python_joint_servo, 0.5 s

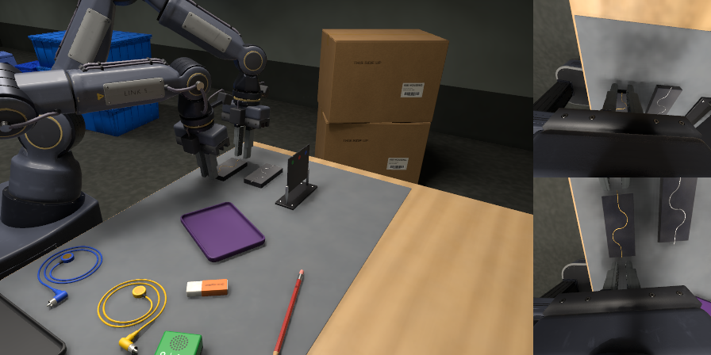R joints -61 86 21 26 -25 79 -24, 316 405 828, -2 17 -98, 100 10 0, 13. L joints 48 15 -5 91 -5 64 -135, 305 534 828, 2 -17 -99, 100 10 0, 16. Torso joints 382. Camera 899 -139 1240, -54 70 -48, 79 61 1
right.servo_j([-1.063, 1.499, 0.372, 0.462, -0.435, 1.383, -0.419])
right.gripper.move(0.013)
left.servo_j([0.836, 0.268, -0.084, 1.597, -0.081, 1.122, -2.363])
left.gripper.move(0.016)
torso.move(0.382)

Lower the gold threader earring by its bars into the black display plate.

right.servo_j([-1.075, 1.534, 0.371, 0.409, -0.434, 1.396, -0.426])
right.gripper.move(0.010)
left.servo_j([0.831, 0.271, -0.083, 1.620, -0.084, 1.097, -2.353])
left.gripper.move(0.010)
